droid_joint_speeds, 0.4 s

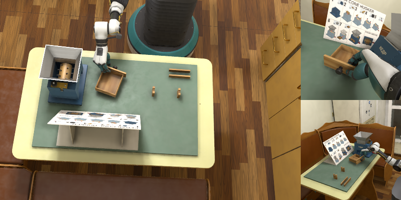R joints 41 26 92 30 -72 22, 661 -355 71, 24 29 -92, 95 -26 17, 8, tips 16 35 125, 24 59 126, 6 57 126, -10 42 56, -22 41 52. Torso joints 200. Base. Camera 1472 -229 1817, -35 6 -94, -4 100 8

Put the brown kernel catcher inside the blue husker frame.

[0.07, -0.09, -0.03, -0.22, -0.05, 0.21, 1.00, 0.000, 0.002, 0.000, 0.000, 0.000, 0.000, 0.000, 0.000, 0.000, 0.000, 0.000, 0.000, 0.000, 0.000, 0.000, 0.000, 0.000, 0.000, 0.000]
